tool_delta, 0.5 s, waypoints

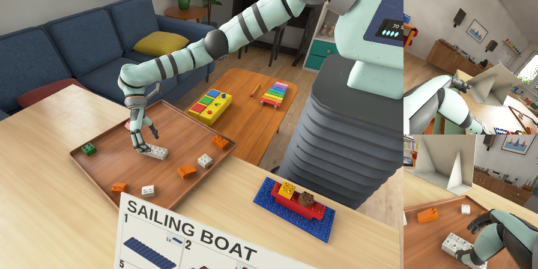R -156 493 468, 43 89 -16, -34 0 -94, 44, tips 13 11 104, 18 67 105, 4 68 105. L 561 396 113, -89 16 43, 43 -5 90, 81, tips 13 10 103, 18 -89 104, 3 -89 105. Base. Camera 549, 0 70 71, 100 0 0

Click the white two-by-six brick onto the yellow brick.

R493499517500500500500t500500500i500501500m500500501 L500500500 B500500500
